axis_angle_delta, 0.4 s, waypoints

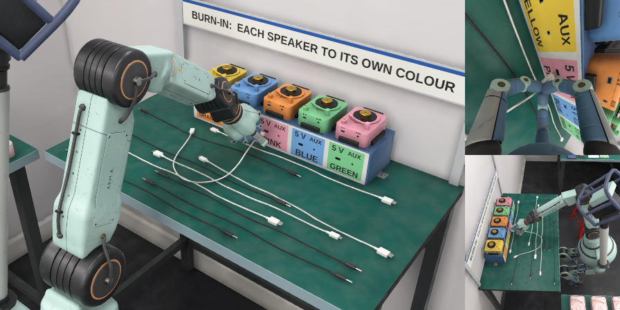R 586 17 49, 67 -5 -74, 48 -73 48, 0, tips 0 -9 133, 5 3 131, -8 5 133. Base. Camera -481 -704 828, 67 50 -54, 60 -80 1

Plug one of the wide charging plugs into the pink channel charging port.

position: 0.6 -0.1 0.0; gripper: 0.0; thumb: 0.0 0.4 -0.3; index: -0.3 -0.2 -0.2; middle: 0.5 -0.4 -0.4
base: 0.0 0.0 0.0
